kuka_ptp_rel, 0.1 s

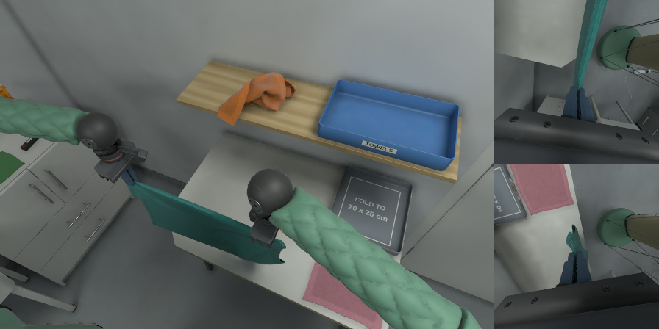R joints 127 78 -108 140 -72 96 -19, 466 -347 378, 0 0 -100, -99 16 0, 3. L joints 114 43 -97 131 109 -86 -13, 536 84 378, 1 0 -100, -99 16 -1, 3. Torso joints 678. Base. Camera 170 -420 1072, 57 22 -79, 27 -96 -7

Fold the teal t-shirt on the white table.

R: PTP_REL {A1 0.30, A2 0.11, A3 0.43, A4 0.07, A5 0.60, A6 0.43, A7 0.10}
R: GRIP(0.5)
L: PTP_REL {A1 0.33, A2 0.16, A3 0.32, A4 0.25, A5 0.52, A6 -0.23, A7 0.14}
L: GRIP(0.2)
